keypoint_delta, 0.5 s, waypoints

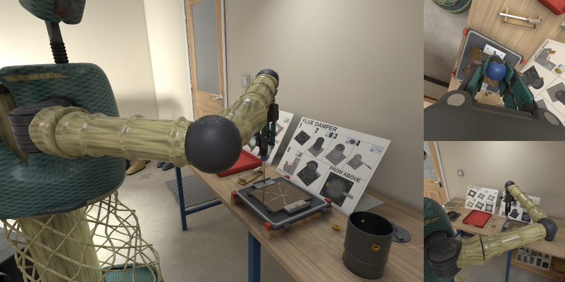R 191 323 878, -1 100 0, 81 0 58, 31. Base. Camera 568, -2 33 94, 100 6 0

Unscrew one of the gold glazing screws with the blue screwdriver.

R503503502545501487457500511 B500500500
